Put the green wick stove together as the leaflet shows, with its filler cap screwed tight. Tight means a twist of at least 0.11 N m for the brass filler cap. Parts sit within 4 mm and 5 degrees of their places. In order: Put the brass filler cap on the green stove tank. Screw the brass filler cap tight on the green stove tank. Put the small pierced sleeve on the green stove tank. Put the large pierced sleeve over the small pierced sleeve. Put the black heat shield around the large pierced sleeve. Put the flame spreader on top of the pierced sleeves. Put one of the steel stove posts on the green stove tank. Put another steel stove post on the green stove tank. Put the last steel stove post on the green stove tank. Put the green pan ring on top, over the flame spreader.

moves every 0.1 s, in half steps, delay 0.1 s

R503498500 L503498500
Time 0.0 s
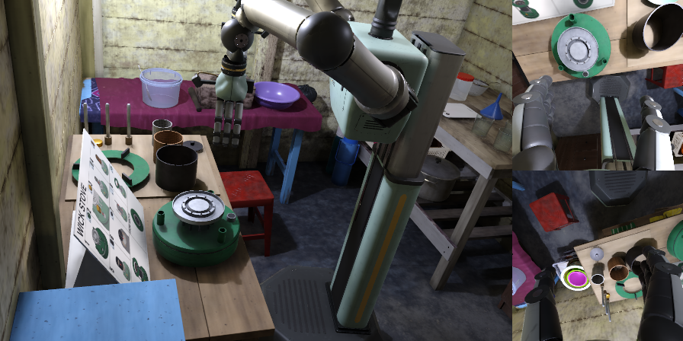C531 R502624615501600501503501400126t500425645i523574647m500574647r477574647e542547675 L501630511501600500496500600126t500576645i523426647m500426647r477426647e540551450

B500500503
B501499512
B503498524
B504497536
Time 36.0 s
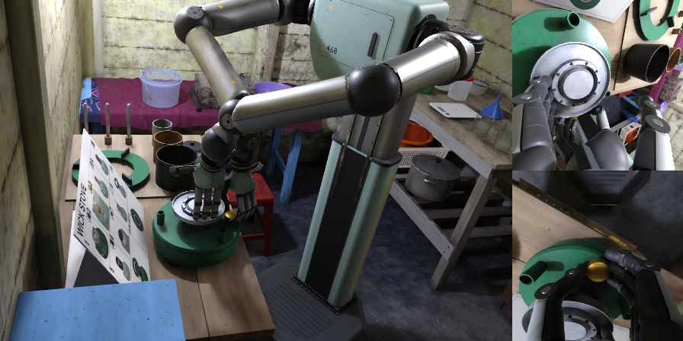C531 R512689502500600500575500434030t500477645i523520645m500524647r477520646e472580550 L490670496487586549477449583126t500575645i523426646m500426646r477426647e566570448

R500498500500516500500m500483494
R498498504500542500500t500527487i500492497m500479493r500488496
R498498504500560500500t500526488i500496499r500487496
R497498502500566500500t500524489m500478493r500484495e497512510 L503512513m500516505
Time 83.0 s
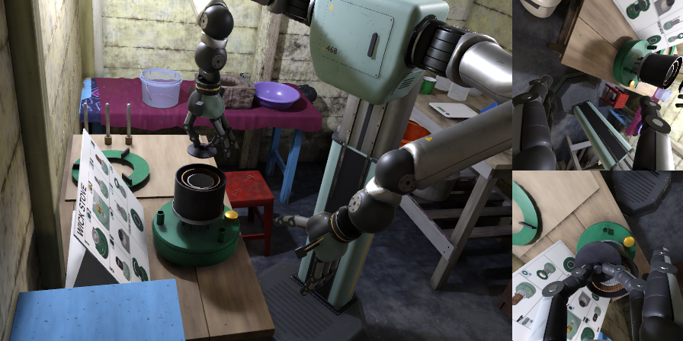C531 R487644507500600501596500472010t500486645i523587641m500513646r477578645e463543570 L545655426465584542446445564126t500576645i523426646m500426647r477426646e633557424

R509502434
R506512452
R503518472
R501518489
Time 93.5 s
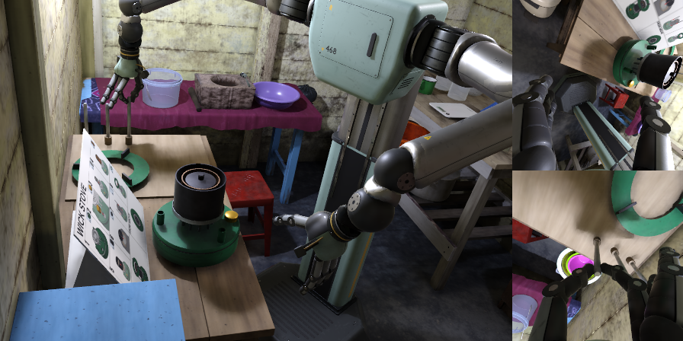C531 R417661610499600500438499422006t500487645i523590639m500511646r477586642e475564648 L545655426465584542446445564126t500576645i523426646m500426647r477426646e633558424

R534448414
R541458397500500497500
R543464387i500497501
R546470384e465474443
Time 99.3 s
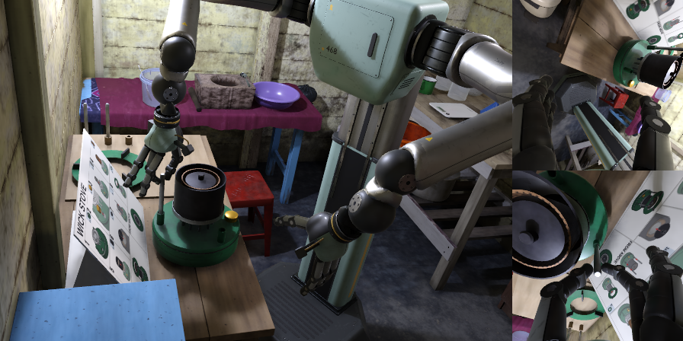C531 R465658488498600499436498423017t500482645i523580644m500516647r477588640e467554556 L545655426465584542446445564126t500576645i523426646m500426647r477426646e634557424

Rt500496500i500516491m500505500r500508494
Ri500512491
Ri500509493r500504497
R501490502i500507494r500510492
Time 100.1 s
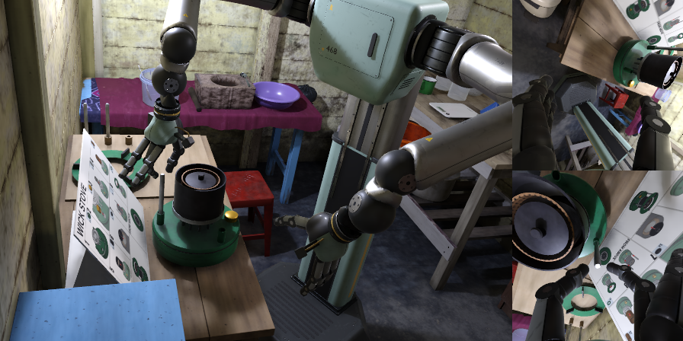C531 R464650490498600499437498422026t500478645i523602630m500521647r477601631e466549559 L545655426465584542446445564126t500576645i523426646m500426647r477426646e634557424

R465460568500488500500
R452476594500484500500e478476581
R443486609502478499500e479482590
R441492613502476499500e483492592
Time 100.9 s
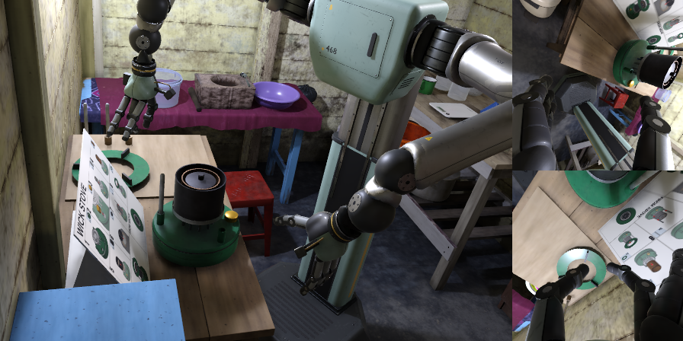C531 R441644532499600499467498406026t500478645i523603629m500521647r477601630e460544599 L545655426465584542446445564126t500576645i523426646m500426647r477426646e634557424

R440508611500468500500
R441510613500468500500e507528573
R443510611503466500500e510524564
R442512614503466500500e513516559
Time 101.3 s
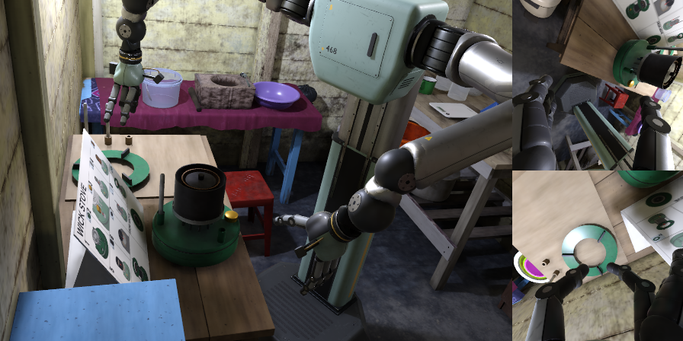C531 R428647556500600499491499400026t500478645i523603629m500521647r477601630e461548617 L545655426465584542446445564126t500576645i523426646m500426647r477426646e633557424

R440514611501468502500e512524551
R443516609501470502500e512526544
R444518613503470500500e509522531
R446516603503474500500e506522521
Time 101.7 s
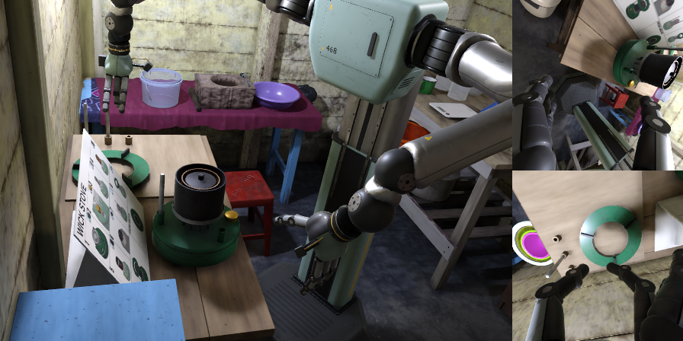C531 R414650580501600499514499401026t500478645i523603629m500521647r477601630e464553628 L545655426465584542446445564126t500576645i523426646m500426647r477426646e633557424

R452516594501478502500
R459516583501482502500
R464516574501486502500e498516497
R470516562501488502500e496516495
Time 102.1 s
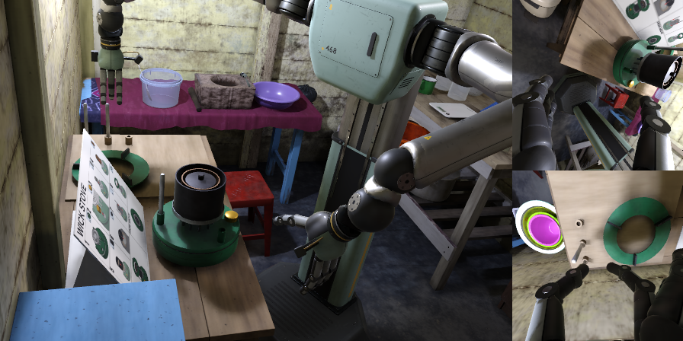C531 R404655598501600499528499404026t500478645i523603629m500521647r477601630e465557631 L545655426465584542446445564126t500576645i523426646m500426647r477426646e633557424

R477516549501492502500
R483514534501494502500
R492512522501496502500
R497508512
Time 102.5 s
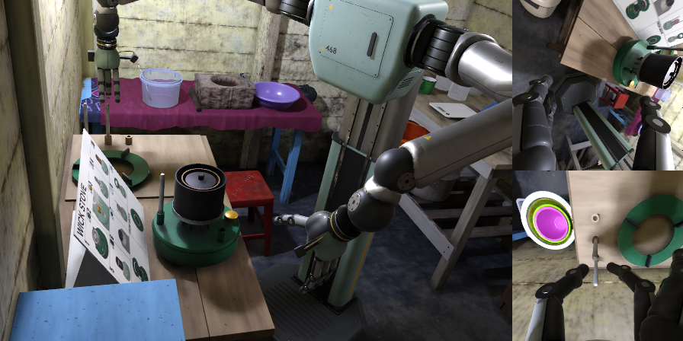C531 R400658606501600500533499406026t500478645i523603629m500521647r477601630e465559630 L545655426465584542446445564126t500576645i523426646m500426647r477426646e633557424

hold
hold
hold
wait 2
R505496496
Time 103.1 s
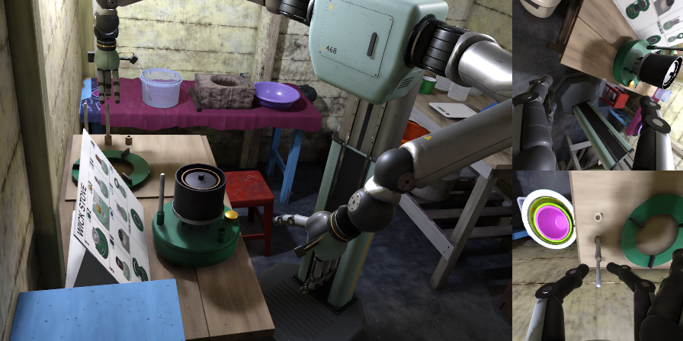C531 R400659607500600500533500406026t500478645i523603629m500521647r477601630e465559630 L545655426465584542446445564126t500576645i523426646m500426647r477426646e633557424

hold
hold
hold
R502514499
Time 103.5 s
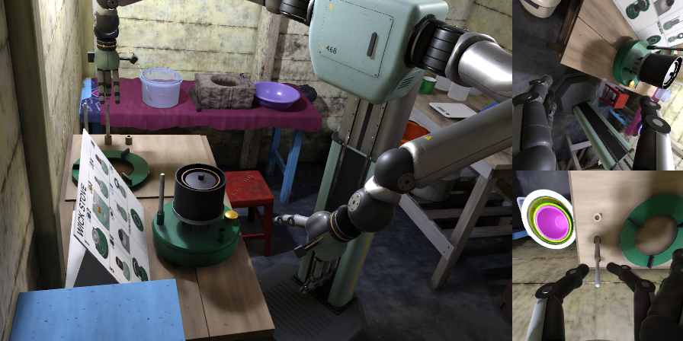C531 R400659606500600500533500406026t500478645i523603629m500521647r477601630e465559630 L545655426465584542446445564126t500576645i523426646m500426647r477426646e633557424

R502532499e492522486
R500544500e494530482
R501548502
R503538500
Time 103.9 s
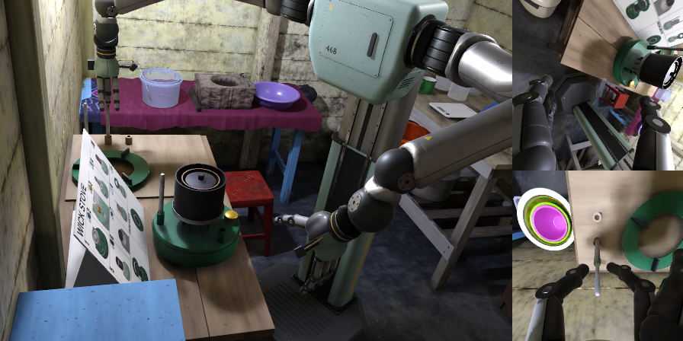C531 R399668606500600500533500406026t500478645i523603629m500521647r477601630e464564628 L545655426465584542446445564126t500576645i523426646m500426647r477426646e633558424

R504524499
R504510499
hold
hold
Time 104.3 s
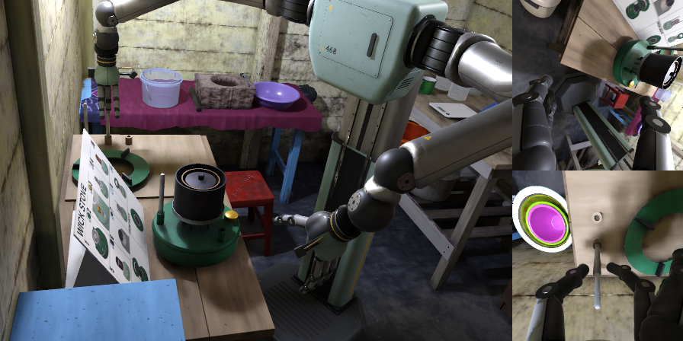C531 R400672606500600500533500406026t500478645i523603629m500521647r477601630e463566627 L545655426465584542446445564126t500576645i523426646m500426647r477426646e633558424

Rt500502500m500498500r500501499
Rt500505500m500495500
Rm500495500
Rt500505500m500495500
Rt500505500m500494500
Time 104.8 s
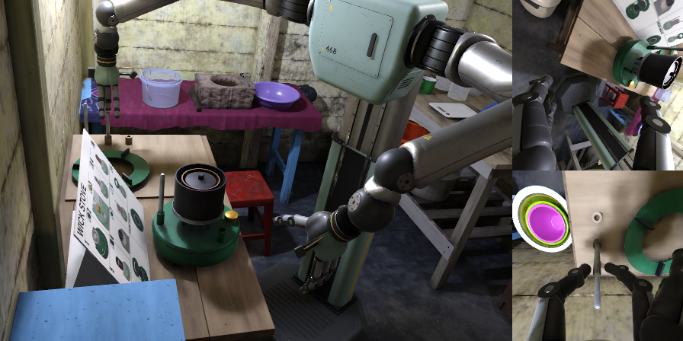C531 R400672606500600500533500406017t500482645i523603629m500517647r477601631e463566627 L545655426465584542446445564126t500576645i523426646m500426647r477426646e633558424

Rt500505500m500495500
Rt500505500m500494500
Rt500505500m500494500
Rt500502499m500495498
Rt500507497i500497503m500487494r500499500
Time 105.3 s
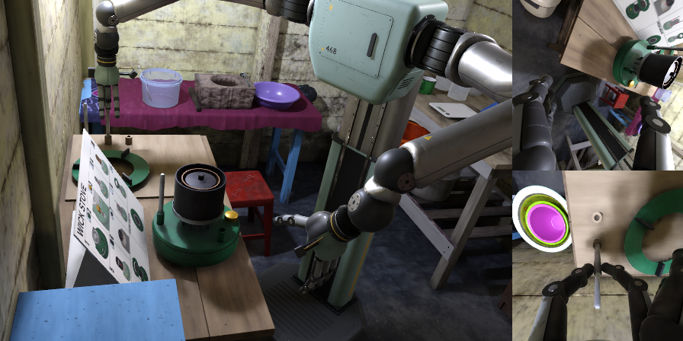C531 R400671606500600500533500406009t500486645i523603629m500512648r477601631e463566627 L545655426465584542446445564126t500576645i523426646m500426647r477426646e633558424

Rt500512494i500494505m500480490r500496503
Rt500514493i500494505m500480489r500493505
R503494500t500514494i500494505m500479490r500494505
R503480500i500494505r500496503
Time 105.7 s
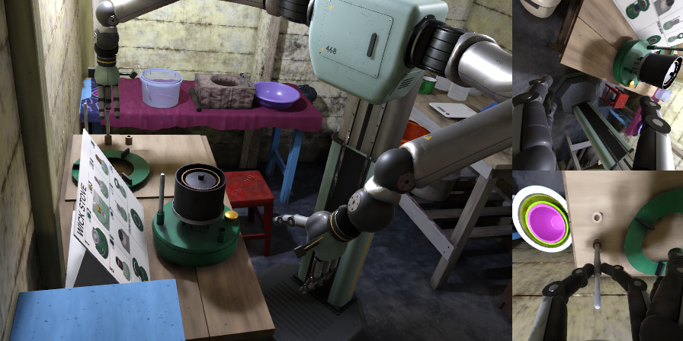C531 R400672606500600500533500406006t500487644i523597633m500511646r477592638e463566627 L545655426465584542446445564126t500576645i523426646m500426647r477426646e633558424

R503462500i500493505
R509444498i500493505r500499501
R518434491i500493504
R545440470i500493504r500499501
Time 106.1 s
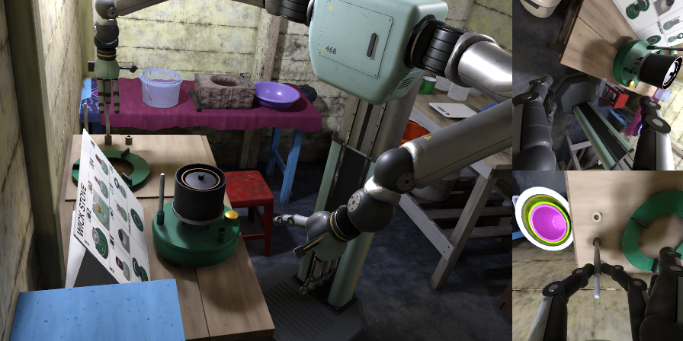C531 R400663606500600500533500406006t500487644i523590639m500511646r477590639e465562631 L545655426465584542446445564126t500576645i523426646m500426647r477426646e633558424

R573450450i500493504
R593458437i500493504
R601466428
R605472423
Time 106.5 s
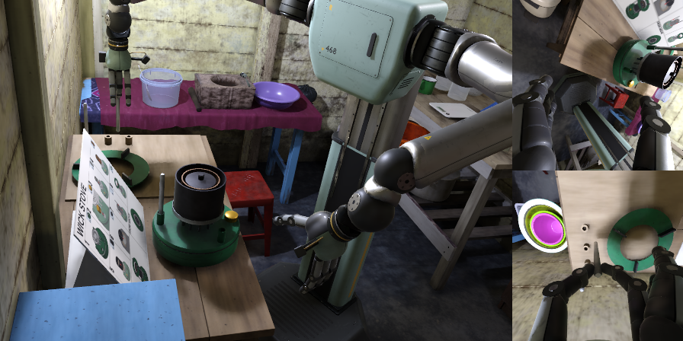C531 R416653595499600500533500406006t500487644i523582643m500511646r477589640e470561641 L545655426465584542446445564126t500576645i523426646m500426647r477426646e633558424

R605476423500498497500e500492497
R605480420e492486486
R604482418e485486478
R605484417e480486468
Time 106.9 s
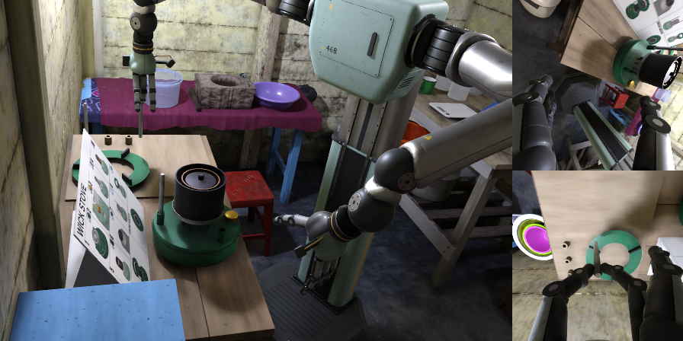C531 R438648578499600500534501406006t500487644i523580644m500511646r477589640e470559640 L545655426465584542446445564126t500576645i523426646m500426647r477426646e633557424

R604484418e474484454
R603486414e468474434
R600488414e467464422
R600490411e467452404
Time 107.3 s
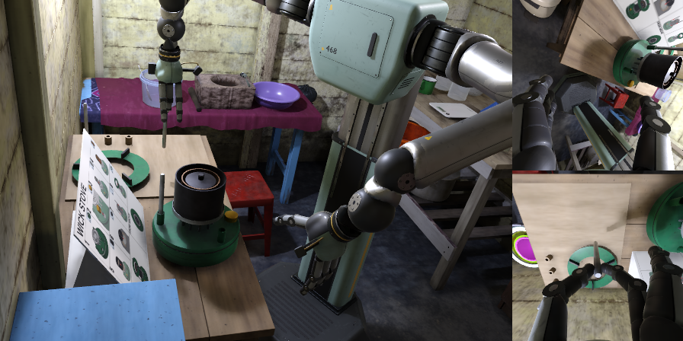C531 R460645560499600501534501406006t500487644i523580644m500511646r477589640e464554627 L545655426465584542446445564126t500576645i523426646m500426647r477426646e633558424

R597490413e471456393
R596490412499498498500e478462382
R596492412e487472373
R592492407e494480367
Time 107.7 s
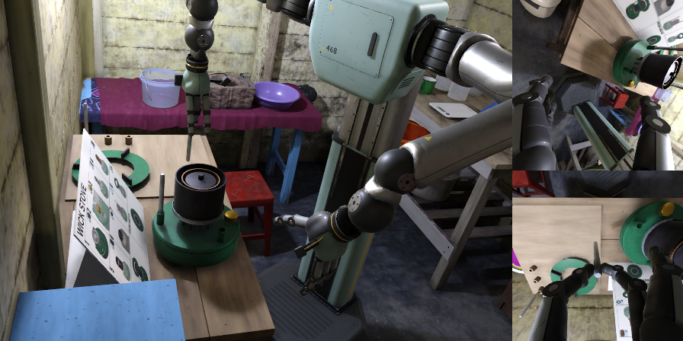C531 R481643541499600501534501406006t500487644i523580644m500511646r477589640e459545601 L545655426465584542446445564126t500576645i523426646m500426647r477426646e633558424

R588492405e506486363
R584494403e516490365
R582496400e527494367
R575498395e537500372
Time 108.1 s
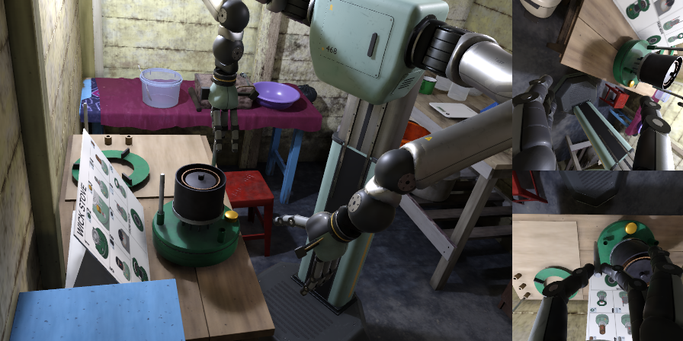C531 R500642520499600501534501406006t500487644i523580644m500511647r477589640e463542571 L545655426465584542446445564126t500576645i523426646m500426647r477426646e633557424

R564500394499498498500e548488383
R548500396e557482394
R529502401e552492414
R508504413e540506435
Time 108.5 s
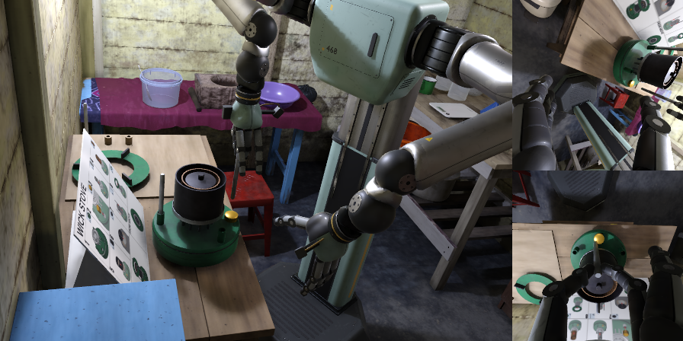C531 R512642496500600501535501406006t500487644i523580644m500511647r477589640e475540548 L545655426465584542446445564126t500576645i523426646m500426647r477426646e633557424

R490506426e531512452
R478506443e522510467
R473506460
R476504473
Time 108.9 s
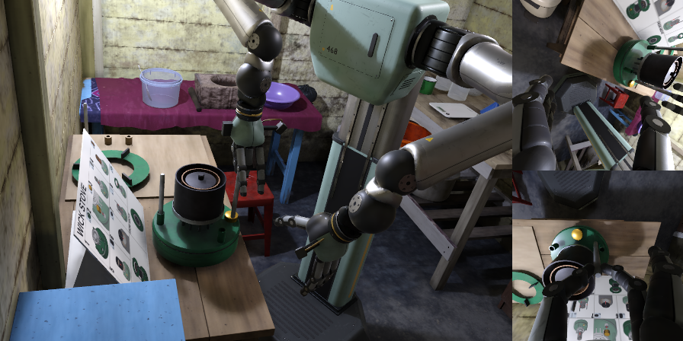C531 R510644480500600501535501406006t500487644i523580644m500511647r477589640e480542540 L545655426465584542446445564126t500576645i523426646m500426647r477426646e633557424

R482502486
R491500495
hold
hold
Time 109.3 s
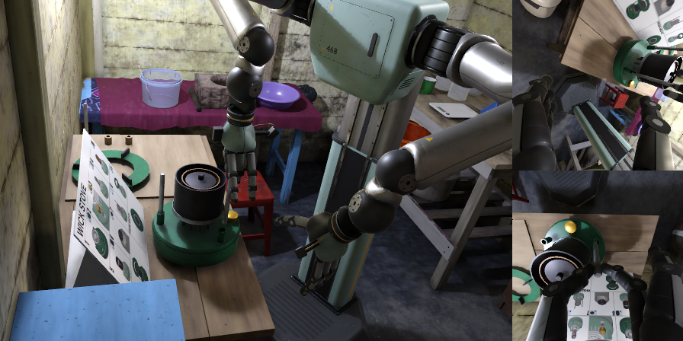C531 R507645477500600501535500406006t500487644i523580644m500511647r477589640e481542539 L545655426465584542446445564126t500576645i523426646m500426647r477426646e633557424

hold
hold
R498498504
R498498507
hold
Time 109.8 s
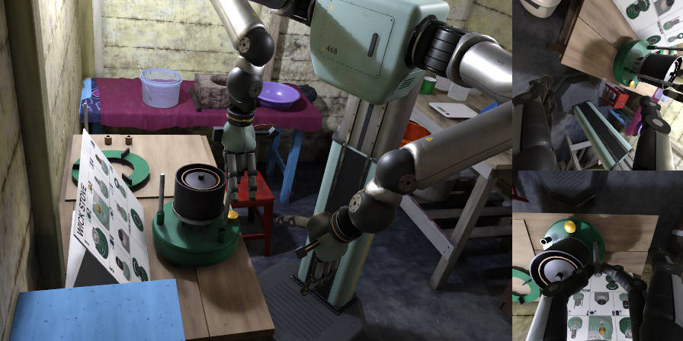C531 R507645477500600500535500406006t500487644i523580644m500511647r477589640e480542539 L545655426465584542446445564126t500576645i523426646m500426647r477426646e633557424

R499498506
hold
hold
R497508505494500499500
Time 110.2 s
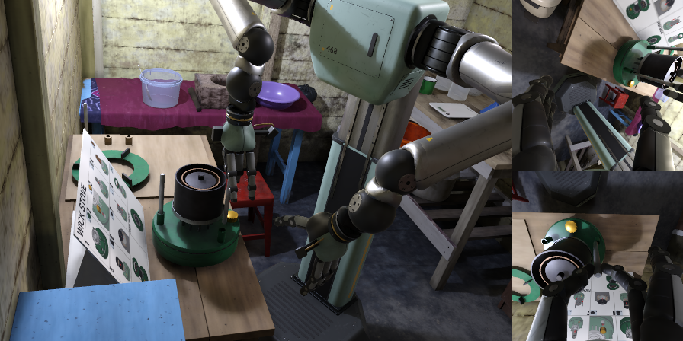C531 R507645477500600500535500406006t500487644i523580644m500511647r477589640e480542540 L545655426465584542446445564126t500576645i523426646m500426647r477426646e633557424

R494516505489500499500
R495518507
R499514506496500501500
R502512503
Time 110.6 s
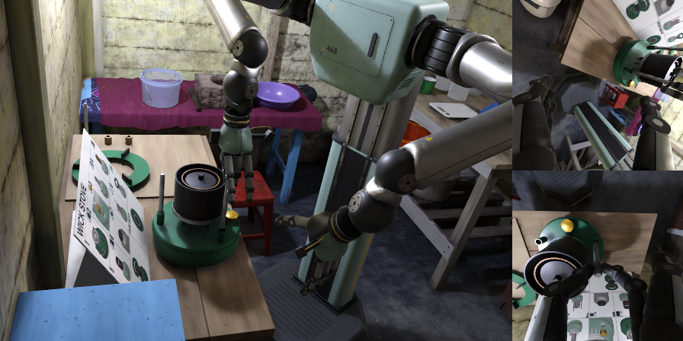C531 R506649478500600495535495406006t500487644i523580644m500511647r477589640e477545542 L545655426465584542446445564126t500576645i523426646m500426647r477426646e633557424

R501512502
R501516502
R500522503
R500524503
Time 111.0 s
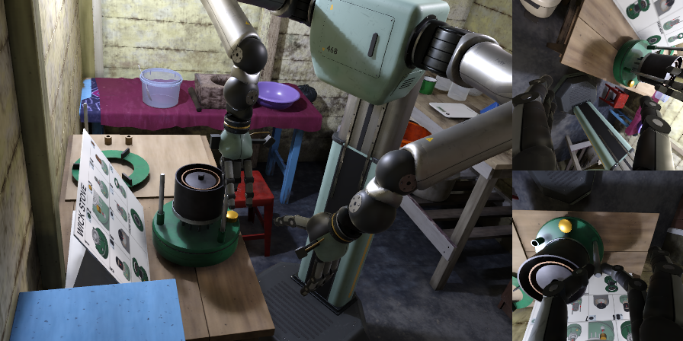C531 R506653478500600495535495407006t500487644i523580644m500511647r477589640e477548541 L545655426465584542446445564126t500576645i523426646m500426647r477426646e633557424

R500524503
R501522504
R501520504e505512491
R500510503e503504495
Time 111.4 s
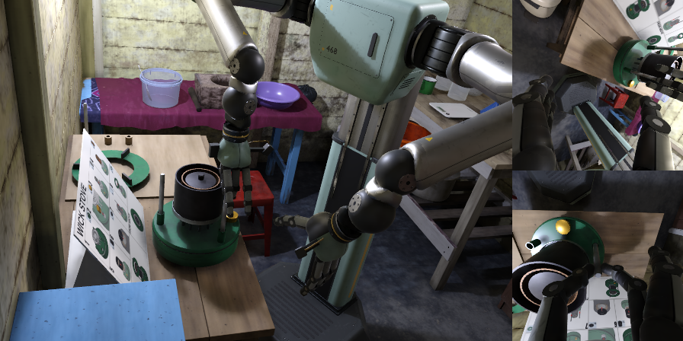C531 R506658478500600495535495407006t500487644i523580644m500511647r477589640e478551540 L545655426465584542446445564126t500576645i523426646m500426647r477426646e633557424

Re502500499
hold
hold
Rt500510496i500499500m500484493
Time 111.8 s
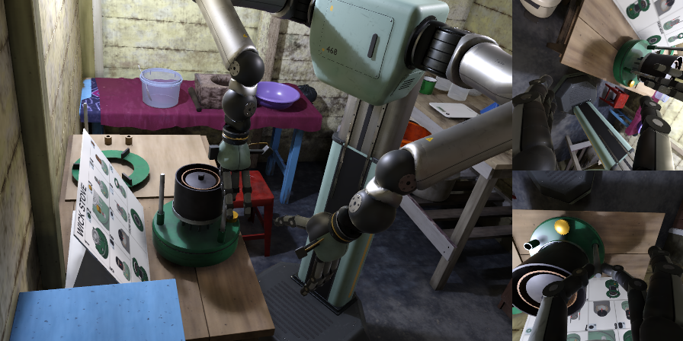C531 R506658478500600495535495407006t500487644i523580645m500511647r477589640e478550540 L545655426465584542446445564126t500576645i523426646m500426647r477426646e634558424

Rt500503499m500494498
Rt500499500i500501500m500501500
Ri500501500
Rt500499500
Rt500499500m500500499
Rt500497500m500502500
Rt500492500i500507496m500508500r500504497
Rt500491500i500512493m500509500r500507495
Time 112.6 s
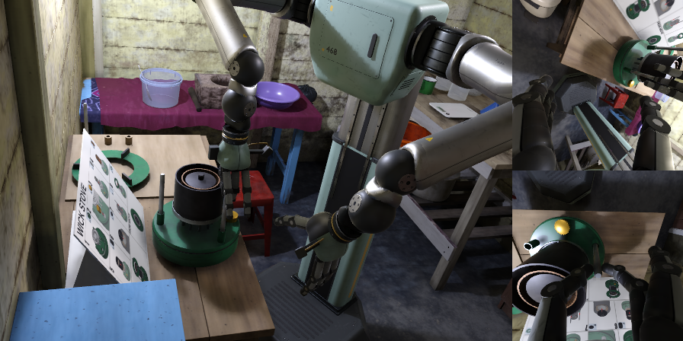C531 R506658478500600495535495407014t500483645i523581644m500515647r477589640e478550540 L545655426465584542446445564126t500576645i523426646m500426647r477426646e634558424

Rt500494500i500513492m500506500r500507495
Ri500511492r500508494
Ri500509493r500506495
R500496503i500509493
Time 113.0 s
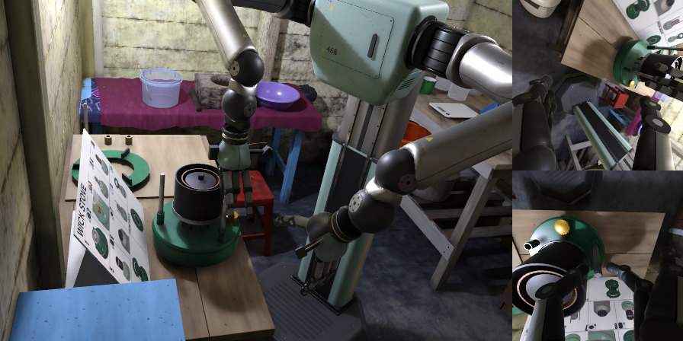C531 R506658478500600495535495407026t500477645i523595635m500521647r477598633e478550540 L545655426465584542446445564126t500576645i523426646m500426647r477426646e634558424

R500482503i500507494r500504496
R499464506
R490450516500498500500r500504496
R475446530500496500500r500502498
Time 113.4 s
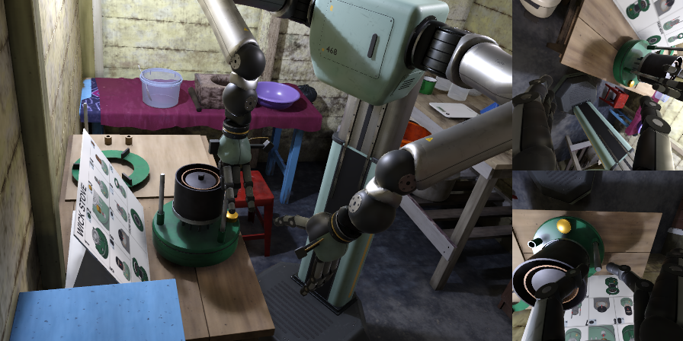C531 R505652479500600495536495407026t500477645i523599632m500521647r477598633e477547543 L545655426465584542446445564126t500576645i523426646m500426647r477426646e634558424

R451456554500492500500i500502498
R430470576502486499500e461470577
R415482590502484499500r500502498e461474587
R407488596501482502500i500502498
